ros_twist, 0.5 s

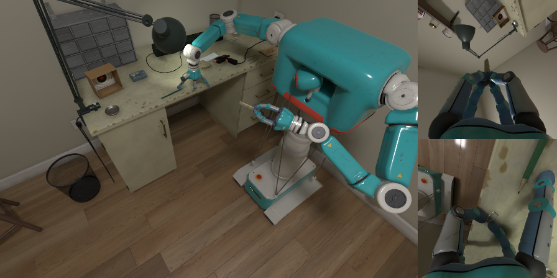R 351 -533 749, -1 0 -100, -45 -89 1, 7, tips 0 -10 110, 93 0 111, 0 10 111, -80 0 120. L 400 -14 994, 48 -87 7, -4 -10 -99, 3, tips 0 8 122, 5 0 122, 0 -9 123, -5 0 123. Camera 881 372 1540, -37 -52 -77, -82 57 1

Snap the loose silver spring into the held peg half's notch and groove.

right_twist: {linear: {x: 0.000, y: -0.003, z: 0.023}, angular: {x: -0.01, y: 0.00, z: 0.00}}
right_gripper: {position: 0.000}
right_thumb: {thumb_x: 0.000, thumb_y: 0.002, thumb_z: 0.000}
right_index: {index_x: -0.006, index_y: 0.000, index_z: 0.005}
right_middle: {middle_x: 0.000, middle_y: -0.004, middle_z: -0.003}
right_ring: {ring_x: 0.005, ring_y: 0.000, ring_z: 0.004}
left_twist: {linear: {x: 0.000, y: 0.000, z: 0.000}, angular: {x: 0.00, y: 0.00, z: 0.00}}
left_gripper: {position: 0.000}
left_thumb: {thumb_x: 0.000, thumb_y: 0.000, thumb_z: 0.000}
left_index: {index_x: 0.000, index_y: 0.000, index_z: 0.000}
left_middle: {middle_x: 0.000, middle_y: 0.000, middle_z: 0.000}
left_ring: {ring_x: 0.000, ring_y: 0.000, ring_z: 0.000}
